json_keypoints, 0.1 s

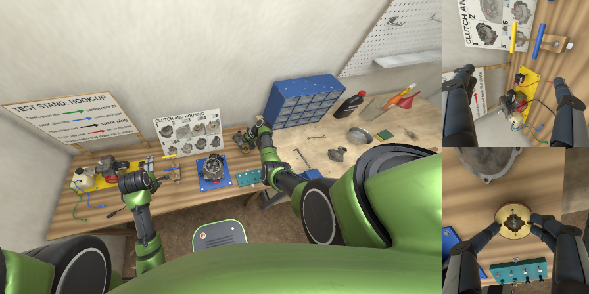R 597 -304 874, 0 0 -100, -11 -99 0, 50, tips 0 -34 145, 12 32 146, -12 33 147. L 447 247 1077, 76 5 -64, -64 -4 -76, 126, tips 0 75 145, 12 -74 147, -12 -74 147. Base. Head -12 58. Camera 101 -15 1763, 52 -11 -85, -21 -98 0
{"right": {"points": [598.0, -303.9, 994.4, 601.4, -269.5, 874.3, 593.6, -338.6, 874.4], "thumb": [0.0, -34.2, 145.3], "index": [11.5, 32.3, 146.4], "middle": [-11.5, 32.7, 146.7]}, "left": {"points": [355.1, 240.5, 1154.5, 399.7, 243.6, 1021.3, 493.6, 250.1, 1133.0], "thumb": [0.0, 75.2, 145.4], "index": [11.5, -74.1, 146.5], "middle": [-11.5, -74.1, 146.5]}, "base": [0.0, 0.0, 0.000], "head": [-0.208, 1.014]}

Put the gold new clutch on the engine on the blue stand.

{"right": {"points": [597.0, -301.8, 997.0, 599.7, -274.8, 877.0, 593.3, -328.9, 877.1], "thumb": [0.0, -17.3, 140.7], "index": [11.5, 20.3, 143.5], "middle": [-11.5, 19.7, 143.7]}, "left": {"points": [355.2, 240.5, 1154.6, 399.5, 243.5, 1021.3, 493.6, 250.1, 1132.9]}}
